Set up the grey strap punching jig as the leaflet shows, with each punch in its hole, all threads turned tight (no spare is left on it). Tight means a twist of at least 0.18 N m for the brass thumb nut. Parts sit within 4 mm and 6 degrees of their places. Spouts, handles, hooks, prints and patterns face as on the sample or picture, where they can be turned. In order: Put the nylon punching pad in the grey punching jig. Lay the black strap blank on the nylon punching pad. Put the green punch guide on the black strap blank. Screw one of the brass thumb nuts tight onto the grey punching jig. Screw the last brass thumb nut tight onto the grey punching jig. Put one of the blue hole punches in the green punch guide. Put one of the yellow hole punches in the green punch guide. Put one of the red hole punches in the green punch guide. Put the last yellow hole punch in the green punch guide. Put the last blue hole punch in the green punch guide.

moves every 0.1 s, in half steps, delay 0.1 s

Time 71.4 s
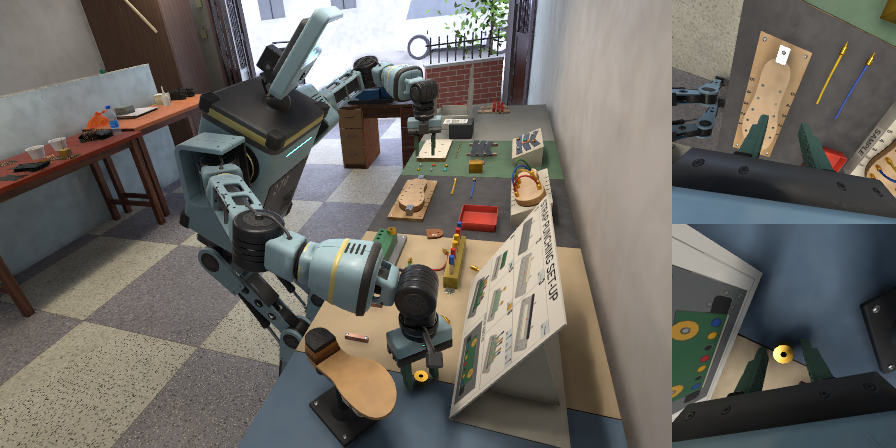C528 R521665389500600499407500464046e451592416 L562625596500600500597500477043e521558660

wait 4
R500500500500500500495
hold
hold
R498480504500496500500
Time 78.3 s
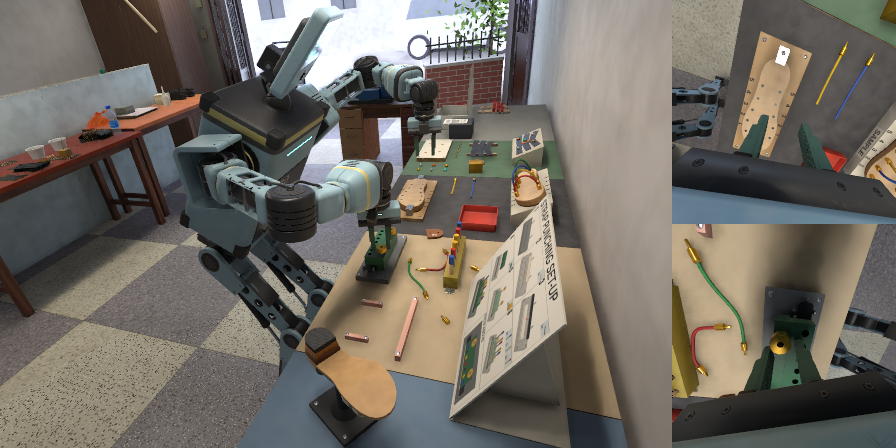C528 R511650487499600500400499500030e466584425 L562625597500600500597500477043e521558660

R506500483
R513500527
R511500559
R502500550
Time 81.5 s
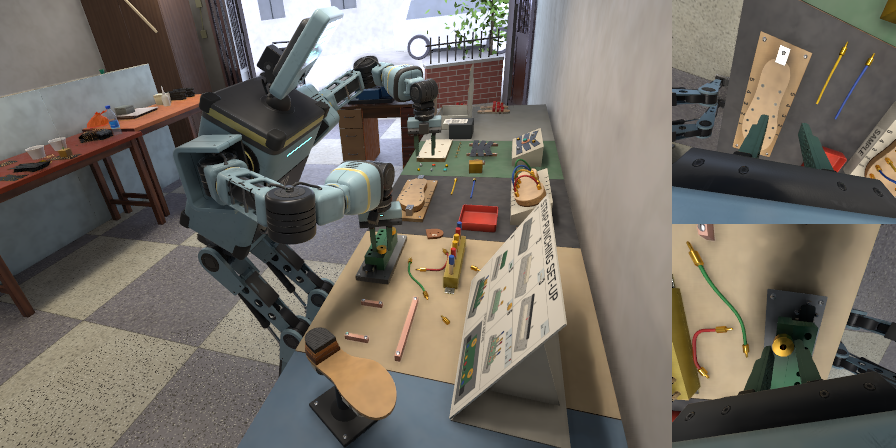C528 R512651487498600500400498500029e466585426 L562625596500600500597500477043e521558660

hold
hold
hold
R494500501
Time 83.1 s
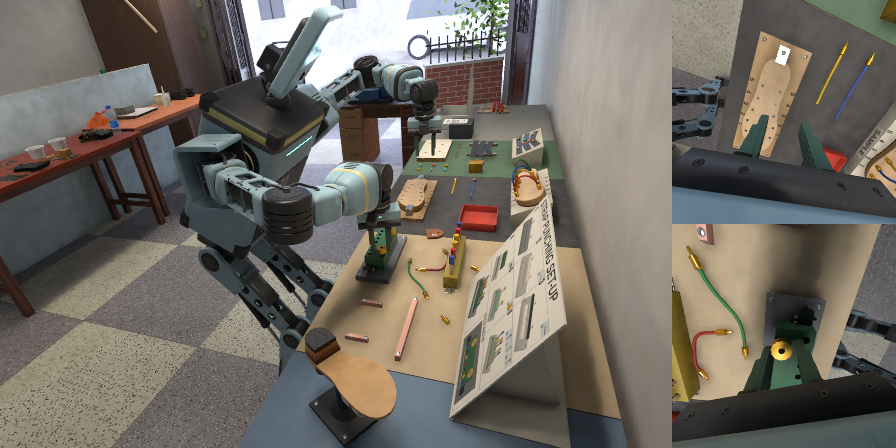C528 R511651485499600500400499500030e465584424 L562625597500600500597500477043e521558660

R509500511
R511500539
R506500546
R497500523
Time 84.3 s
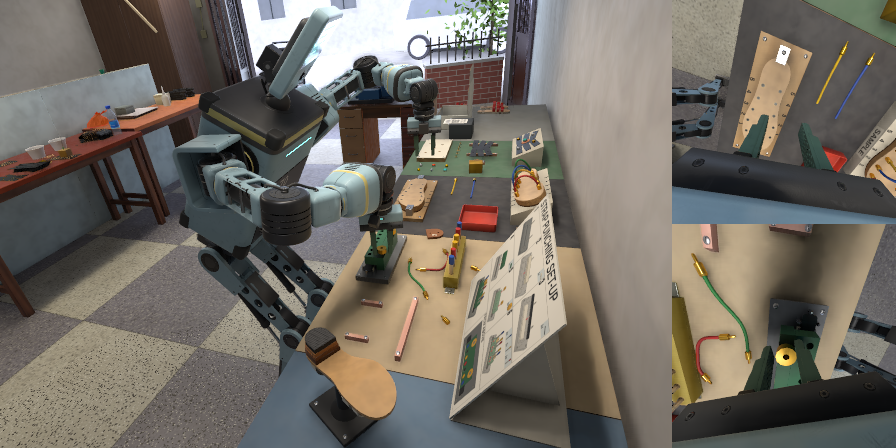C528 R512651487498600500400498500030e468584427 L562625596500600500597500477043e521558660

R489498489
R489500461
R494500452
R501500476
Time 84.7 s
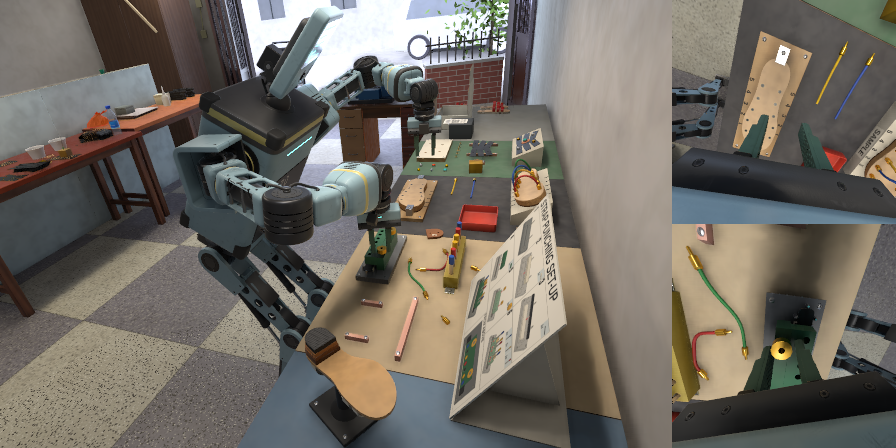C528 R511651485499600500400499500030e465584424 L562625596500600500597500477043e521558660

R509500509
R512500535
R505502538
R500500514
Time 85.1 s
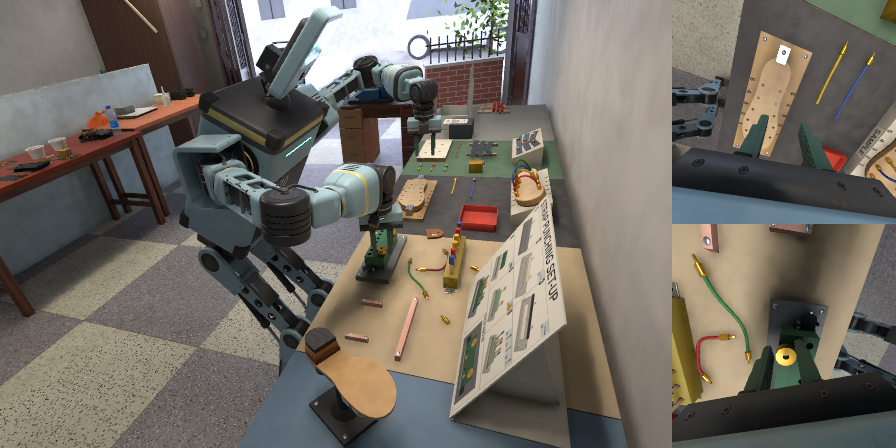C528 R512651485498600500400498500030e466585425 L562625596500600500597500477043e521558660

R497500488
R496500482
R497500492500508500489
R500500500500546500500e500496500
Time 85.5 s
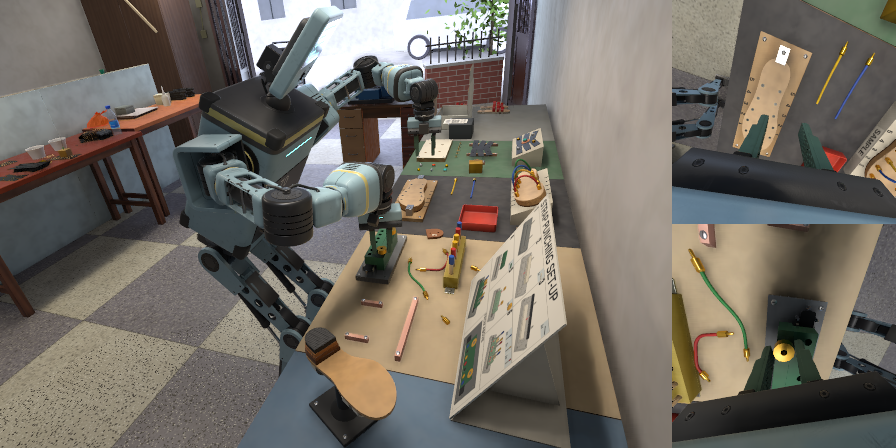C528 R511651485498600500400498501029e465585425 L562625596500600500597500477043e521558660

R500502500500588500500
R500500500500606500500
R500500500500610500500e500500500
R500500500500610502500
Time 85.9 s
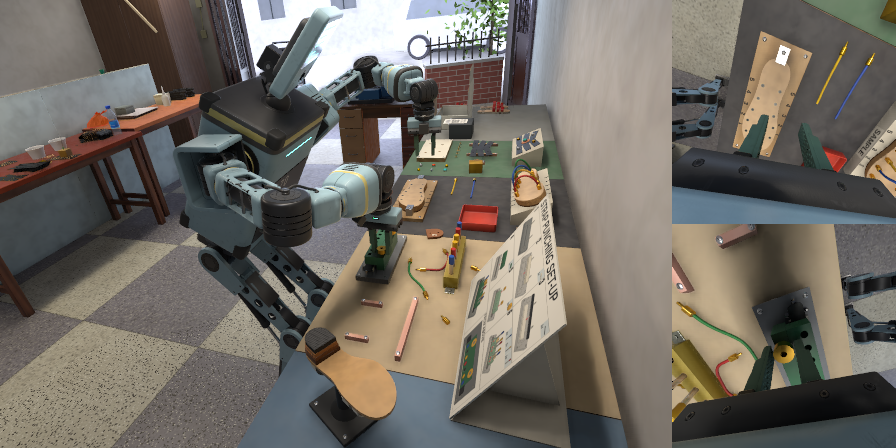C528 R511651485499600501421499561029e465585425 L562625596500600500597500477043e521558660

R500500500500610502500
R500500500498610502500
R500500500498604500500e500500500
R500500500500564500490
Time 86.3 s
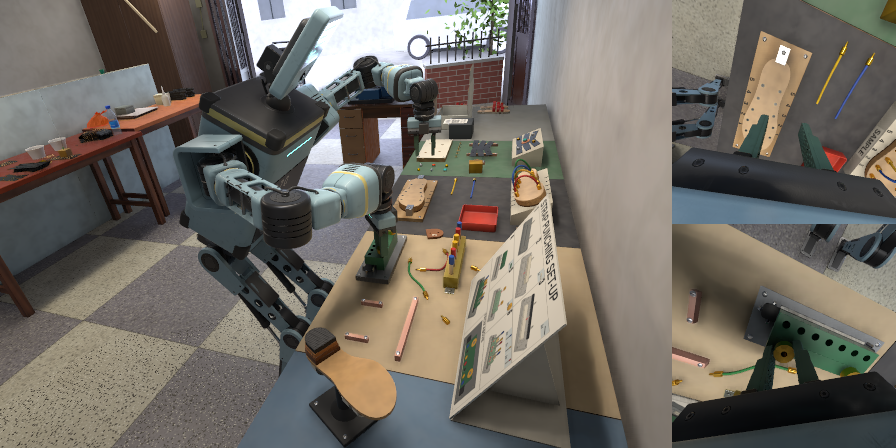C528 R511651485498600501492499600026e465586425 L562625596500600500597500477043e520558660

R500500500500522500500
hold
hold
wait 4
R500500500500528500500
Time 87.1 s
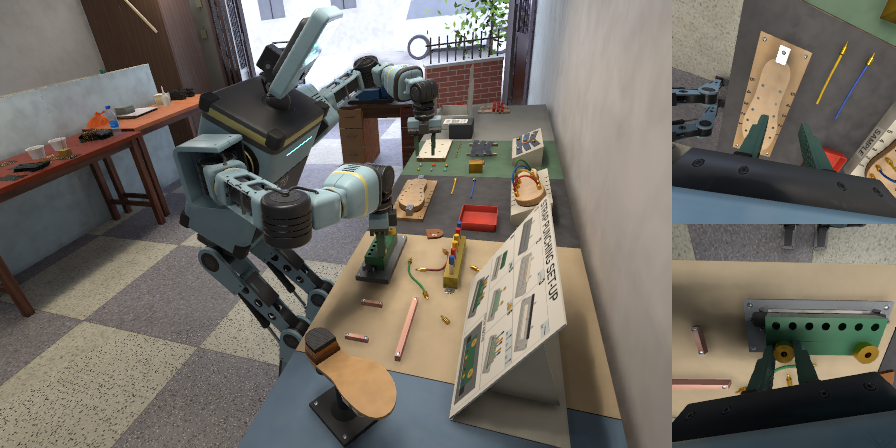C528 R511651485498600501510500599026e465586425 L562625596500600500597500477043e521558660

R500500500500552500500
R500500500500540500500
hold
hold
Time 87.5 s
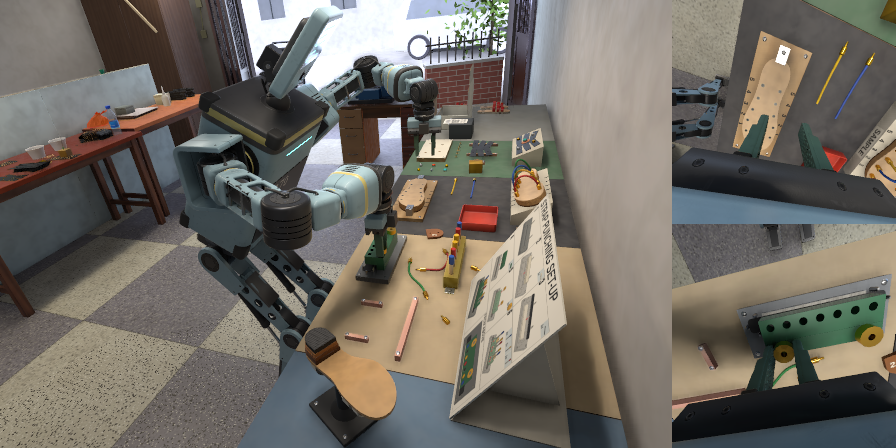C528 R511651485499600501535500594026e465587424 L562625596500600500597500477043e521558660

hold
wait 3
R500500500500544500500
R500500500500586502500e502496502
R500500500498600502500
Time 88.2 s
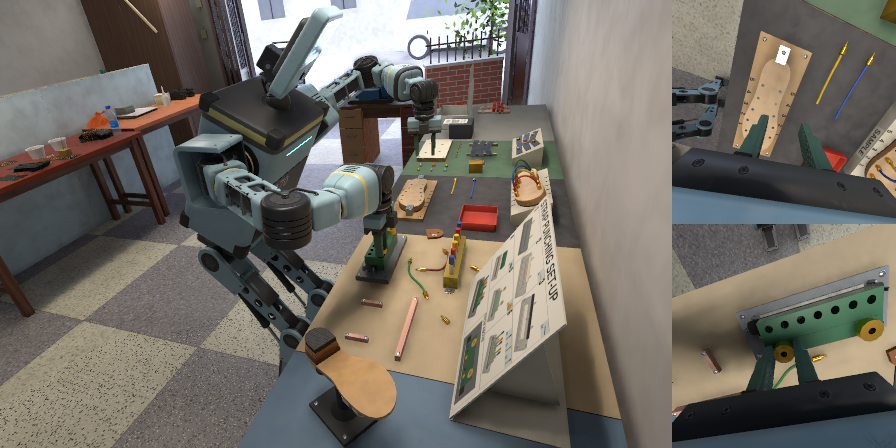C528 R511651485499600501556500583026e465586424 L562625596500600500597500477043e521558660

R500500500498596502500
R500500500498560500500
R500500500500520500500
hold
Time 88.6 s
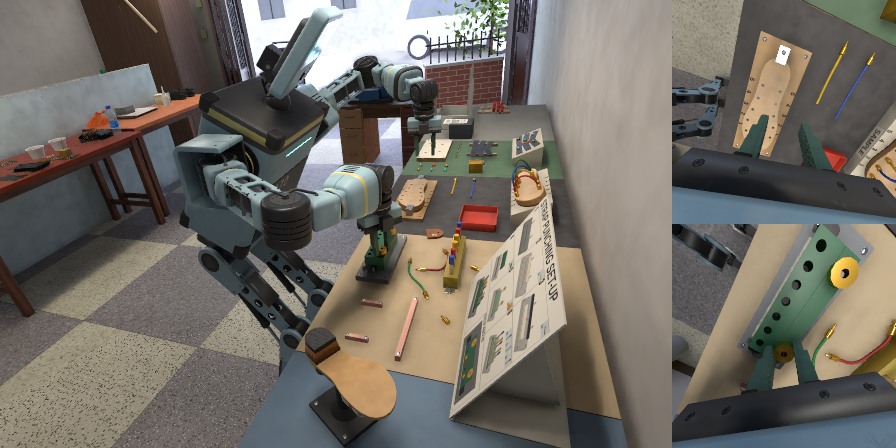C528 R511651485499600501591501542026e465587424 L562625596500600500597500477043e521558660

hold
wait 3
R500500500500500502510
R500500500500500502508
hold
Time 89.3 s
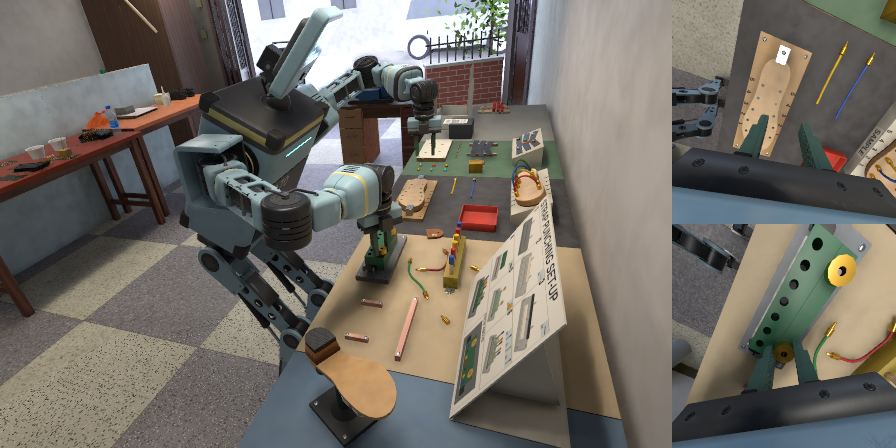C528 R511651485498600501591501541034e465587424 L562625596500600500597500477043e521558660

hold
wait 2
R500500500500456498500
R500500500500410498500
R500500500500394500500e502492502
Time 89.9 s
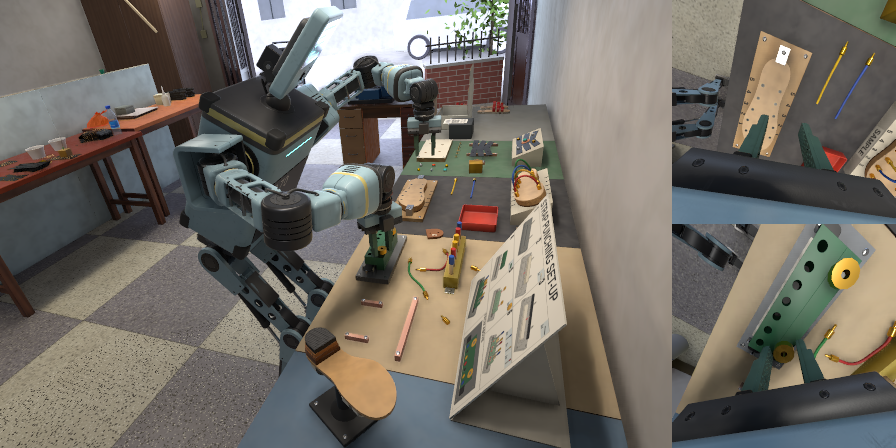C528 R511651485499600501585501553034e465587425 L562625596500600500597500477043e521558660

R500500500500394500500
R500500500502394500500
R500500500502394500500
R500498500502392498500e500492500
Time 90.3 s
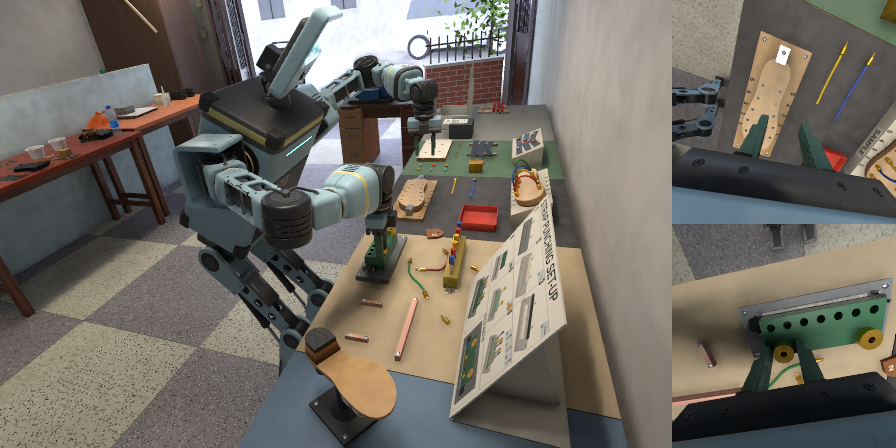C528 R511651485498600501510499599034e465587425 L562625596500600500597500477043e521558660

R500500500500392498500
R500500500500392500500
R500500500502394500500
R500500500502394500500e500494500
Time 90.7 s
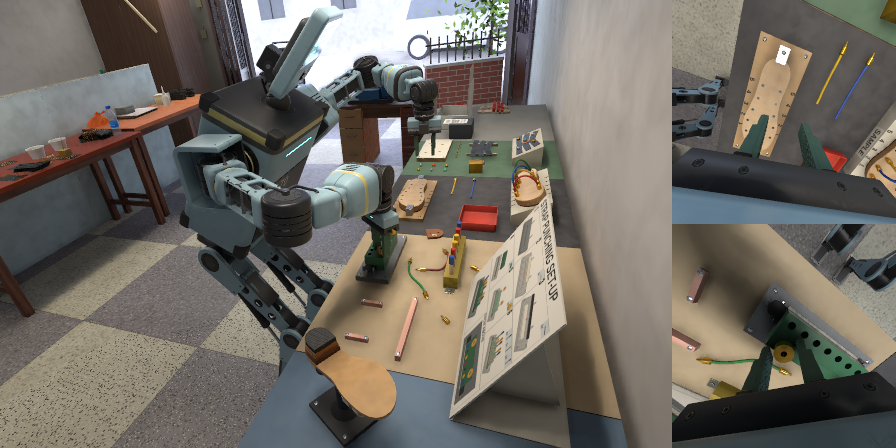C528 R511651485498600500434498575034e465586425 L562625596500600500597500477043e521558660

R500500500500394500500
R500500500500392500500
R500500500502392500500
R500500500502392500500e500494500
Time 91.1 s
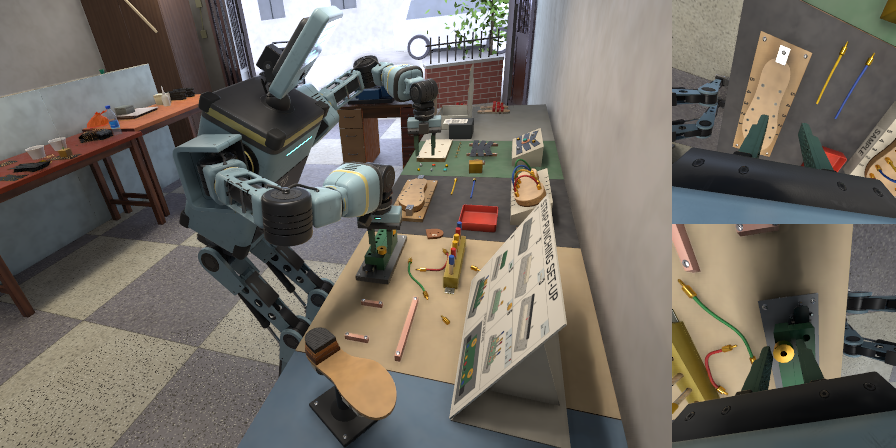C528 R511651485498600500401498515034e465585425 L562625596500600500597500477043e521558660

R500500500502394498500
R500500500502394498500
R500500500500400500500
R500500500500438500500e502494502
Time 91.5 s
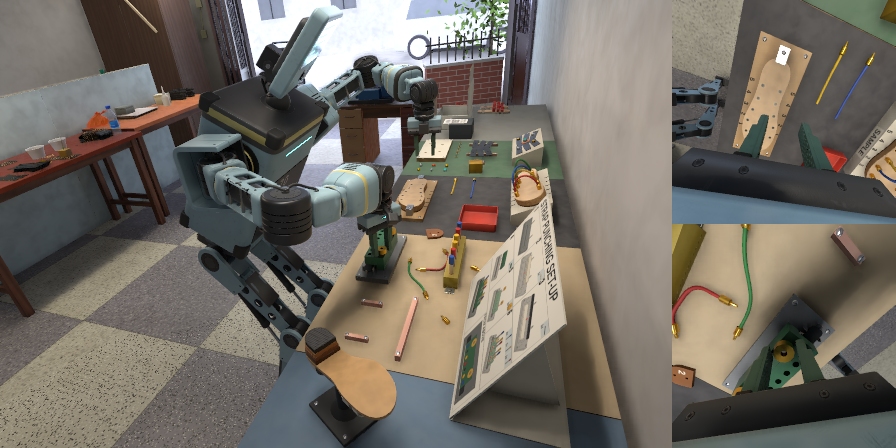C528 R511651485498600501428499431034e465585425 L562625596500600500597500477043e521558660

R500500500500478500500
hold
R500500500500500500485
hold
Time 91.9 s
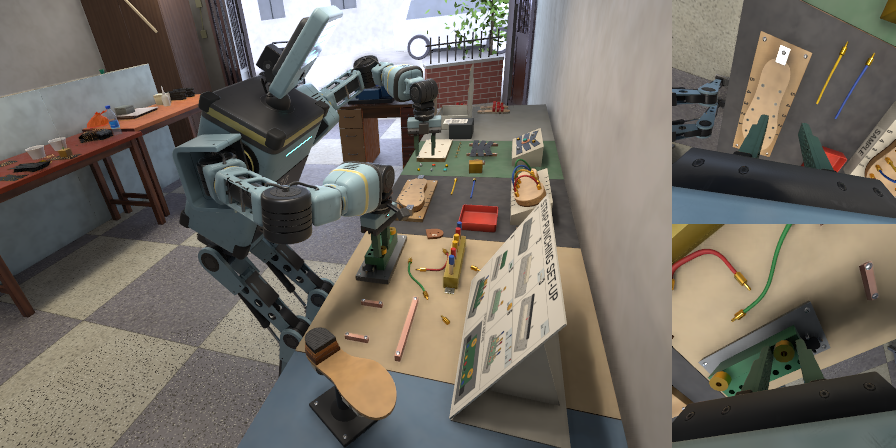C528 R511651485498600500442499419034e465584425 L562625596500600500597500477043e521558660

hold
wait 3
R500500500500502500490
hold
R500500500500500500500
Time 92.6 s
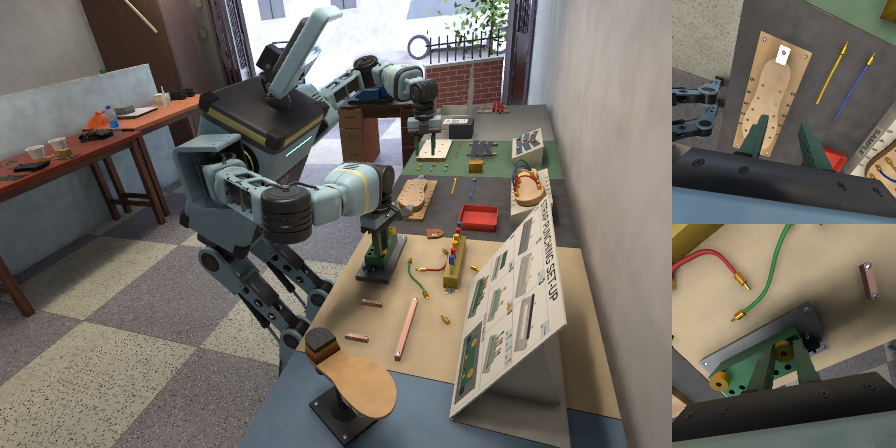C528 R511651485498600500441499419026e465584425 L562625596500600500597500477043e521558660

hold
hold
R500500500500536500500
R500500500500572500500
R500500500500584500500
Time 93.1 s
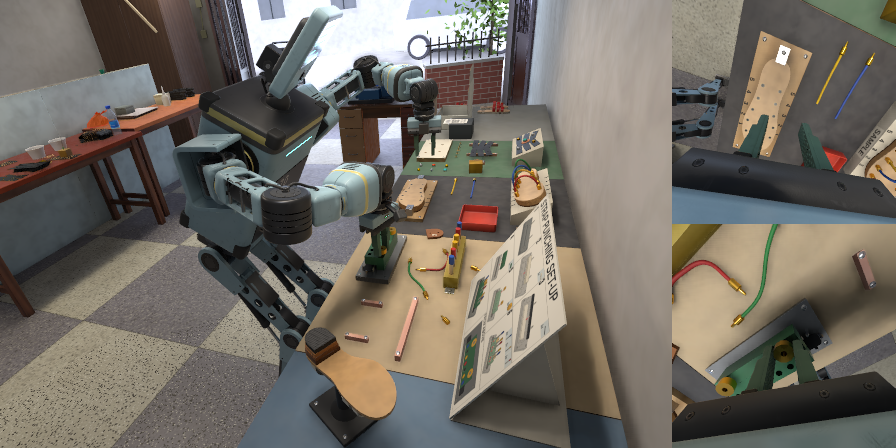C528 R511651485498600501422499438026e465584425 L562625596500600500597500477043e521558660

R500500500498584502500e500498498
R500500500498586502500
R500500500498588502500
R500500500498586502500
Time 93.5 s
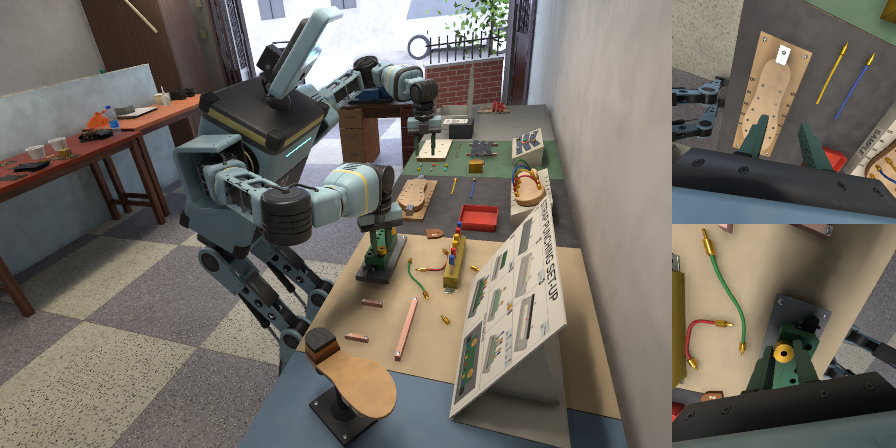C528 R511651485498600501401498489026e465585425 L562625596500600500597500477043e521558660

R500500500500582500500e498498498
R500500500500552500500
hold
hold
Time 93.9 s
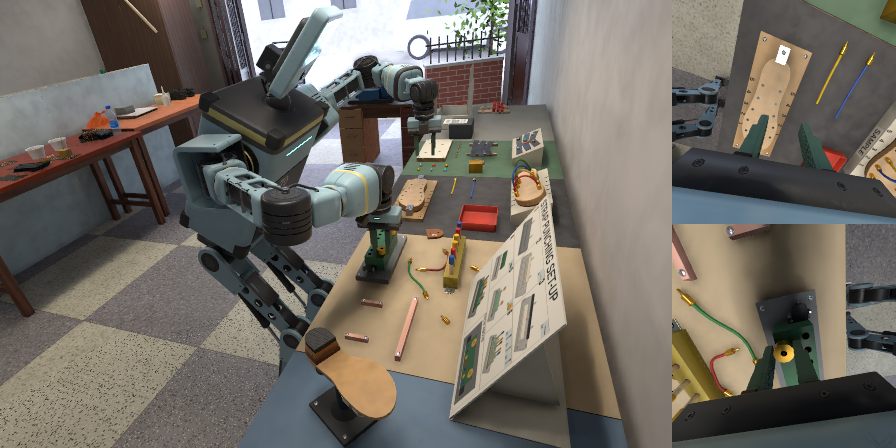C528 R511651485499600501406498534025e465585425 L562625596500600500597500477043e521558660

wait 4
R498500500500504502513
hold
hold
hold
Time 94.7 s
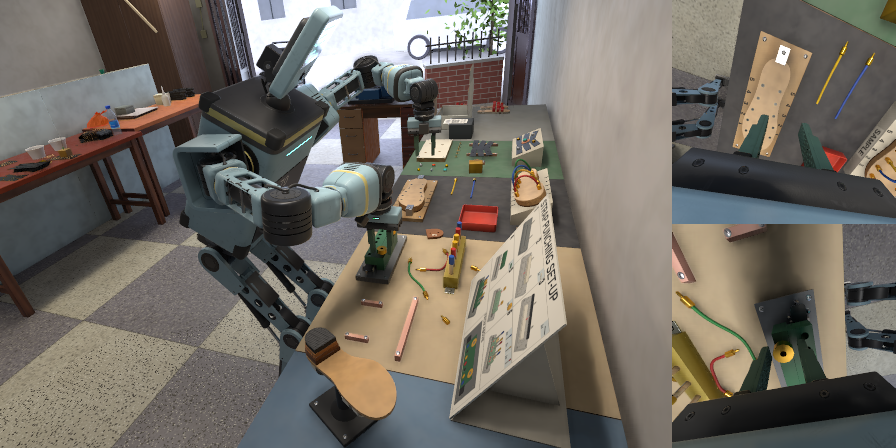C528 R511651485498600501406498535038e465585425 L562625596500600500597500477043e521558660

hold
hold
R502480498500500500490
R509462495
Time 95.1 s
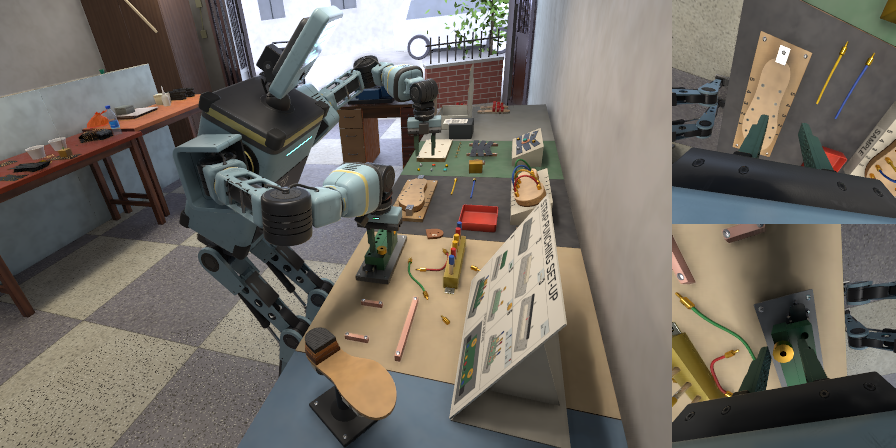C528 R511651485498600501407497536038e465585425 L562625596500600500597500477043e521558660

R538456479500500498500
R566462462
R581468454
R587472451
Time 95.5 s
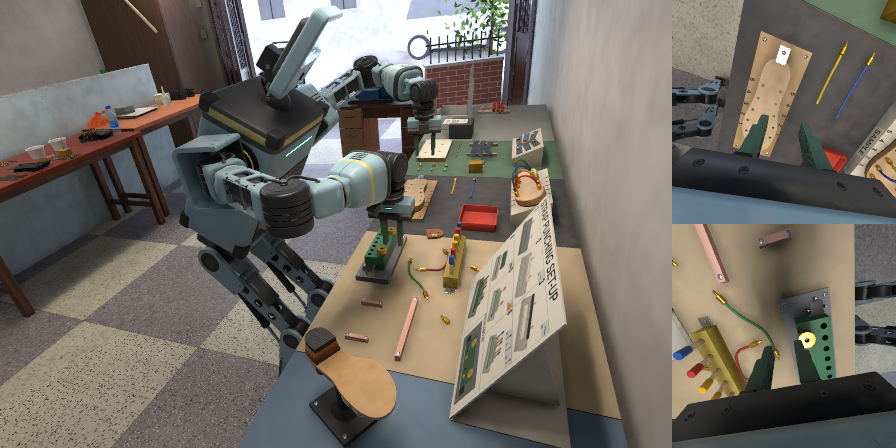C528 R524641478498600501407498536028e467581426 L562625596500600500597500477043e521558660

R587476451
R587480449500500498500e534488530
R587486449e534490534
R581496454
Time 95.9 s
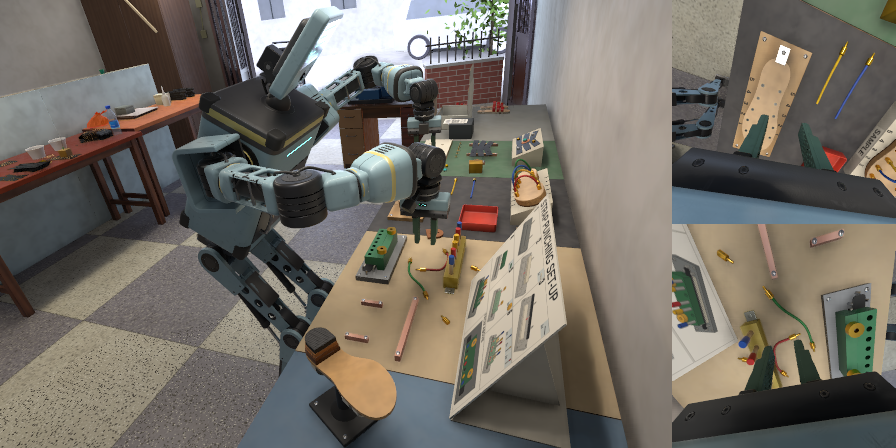C528 R543637467499600501407498536028e474579433 L562625596500600500597500477043e521558660

R560510467
R536524480
R515518490498500496500
R504506498
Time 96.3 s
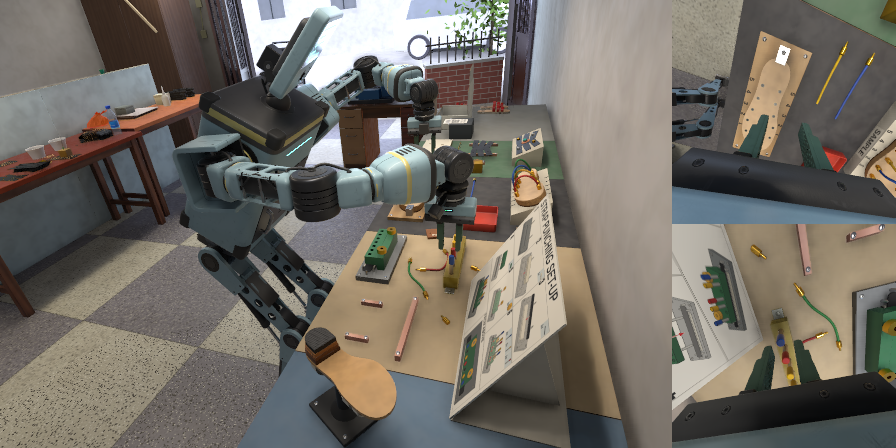C528 R552639462499600501407499536028e479580438 L562625596500600500597500477043e521558660

hold
hold
hold
hold
hold
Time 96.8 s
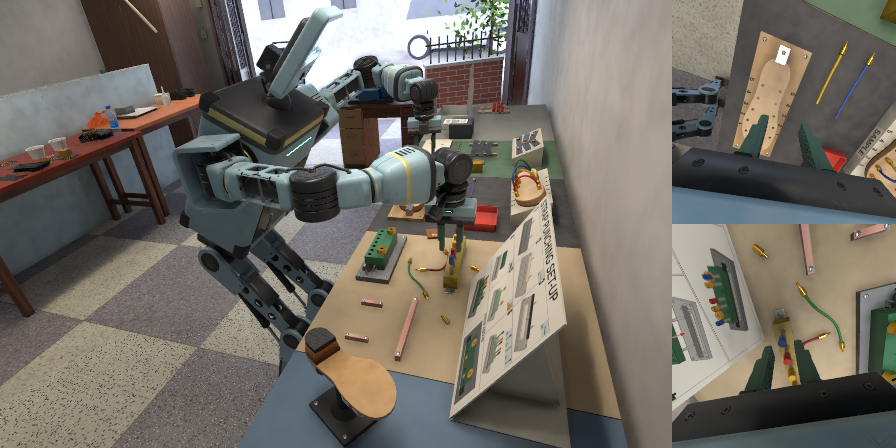C528 R552639462500600500407500536028e479581438 L562625596500600500597500477043e521558660

R502514500500498500500
R504526500
R504534500
R502532500
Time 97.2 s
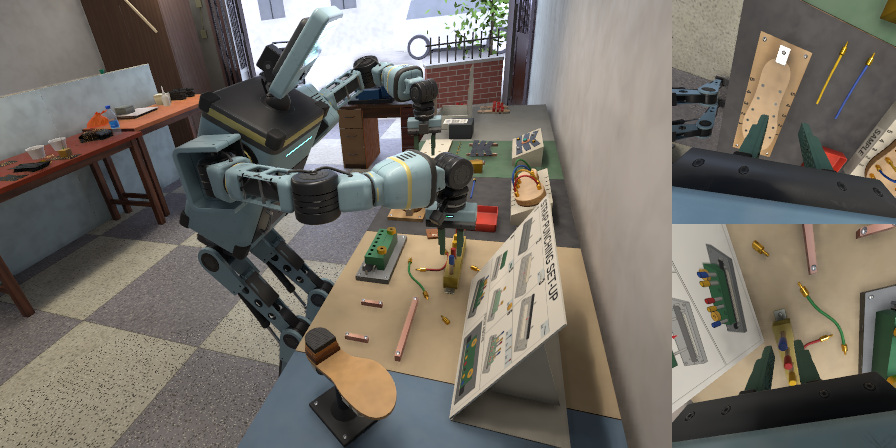C528 R553644462500600500406500535028e479583438 L562625596500600500597500477043e521558660

R500532500
R502526500
R500514502
hold
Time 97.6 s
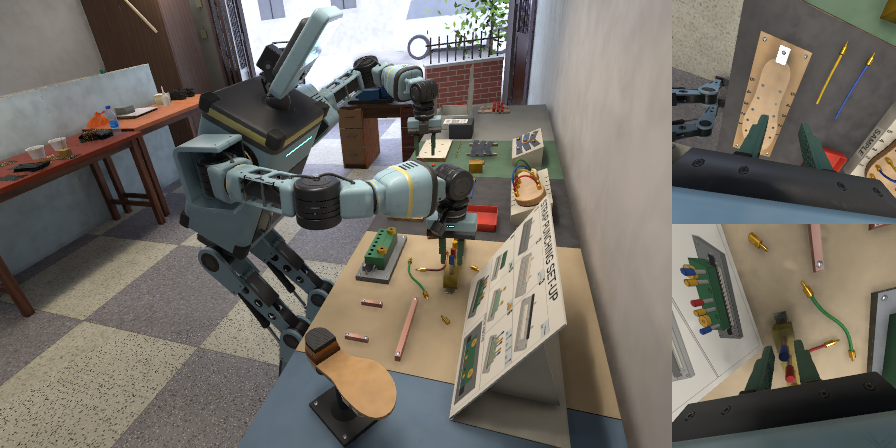C528 R553649462500600500406500535028e480585439 L562625596500600500597500477043e521558660

R500500500
R500500498500500500481
R500500500
hold
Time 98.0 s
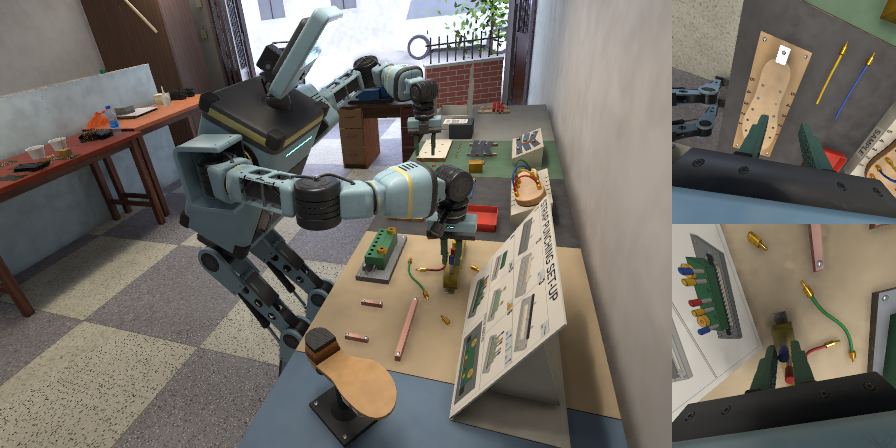C528 R553650462500600500406500535013e480586439 L562625596500600500597500477043e521558660

hold
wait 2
R500476500
R496452502
R477434511
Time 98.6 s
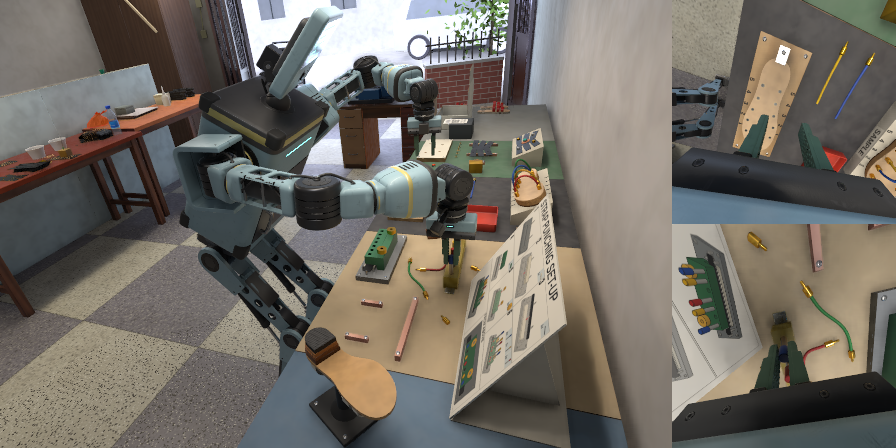C528 R553648462500600500406500535012e480585439 L562625596500600500597500477043e521558660

R454428522
R431438530
R414454539
R405466544e455476461
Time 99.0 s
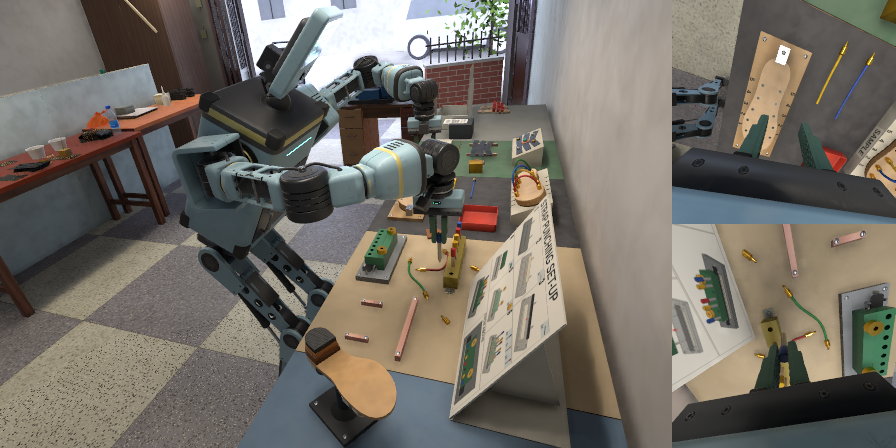C528 R541632468501600500406501535012e471577430 L562625596500600500597500477043e521558660

R401474546e458476467
R401480546
R401486546
R403502546
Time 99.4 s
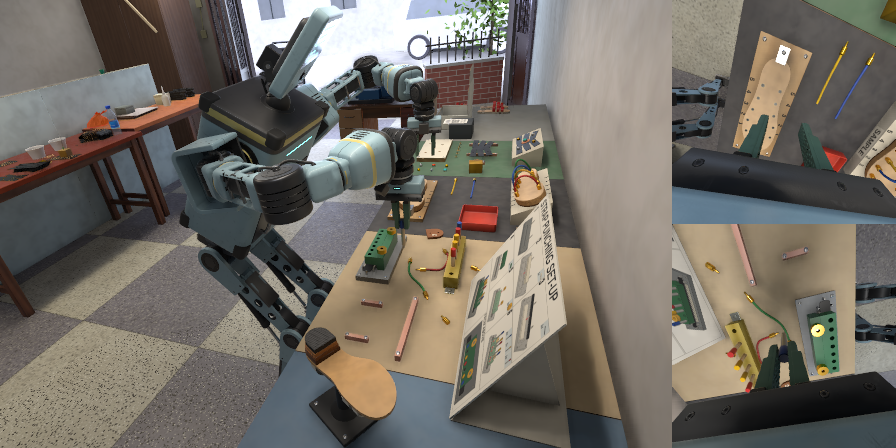C528 R523627476501600500406501535012e464573425 L562625596500600500597500477043e521558660

R411518543
R439532530
R471538514e495514495
R491526505e498506496
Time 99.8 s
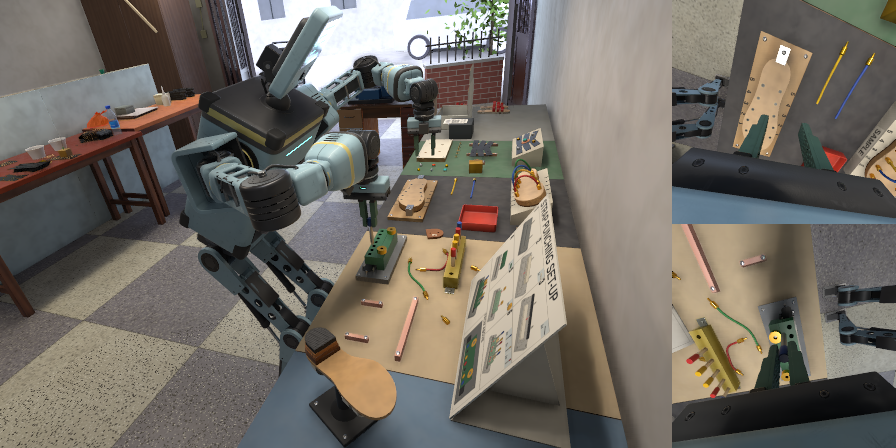C528 R504630485501600500406501535012e460575422 L562625596500600500597500477043e521558660

hold
hold
hold
hold
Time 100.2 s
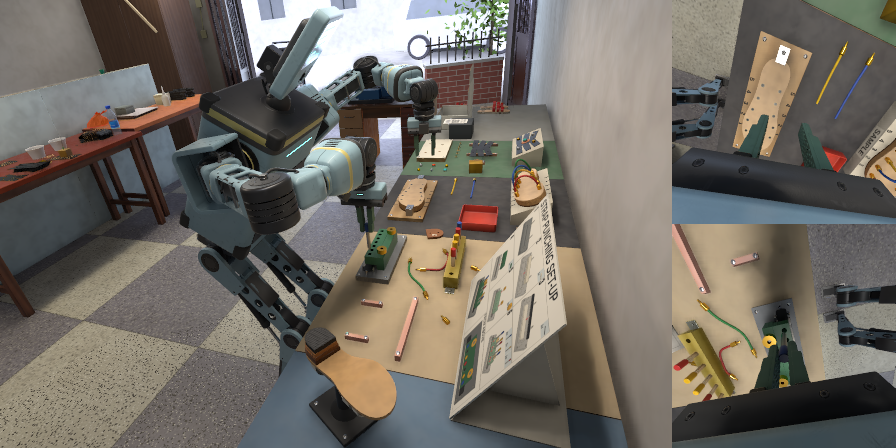C528 R503633485500600500406500535012e460575421 L562625596500600500597500477043e520558660

hold
hold
R500512500
R500524500502500502500
R500524500
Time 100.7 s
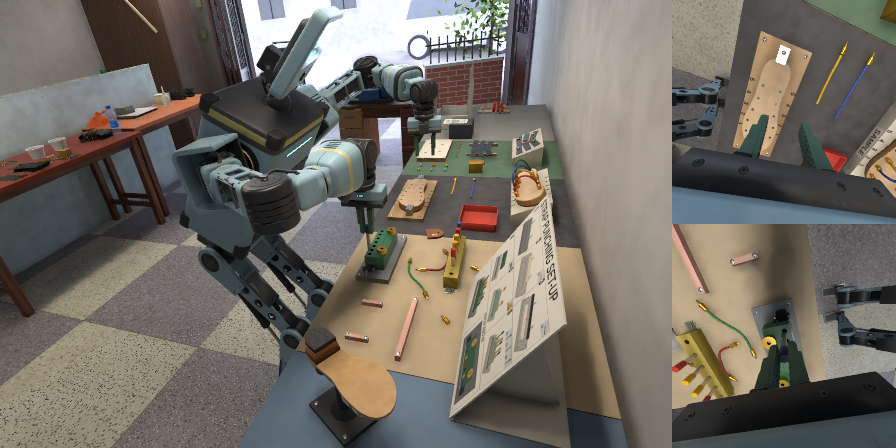C528 R503636486499600501406499535012e460577421 L562625596500600500597500477043e520558660

R500520500
R500526500
R500532500
R500528500
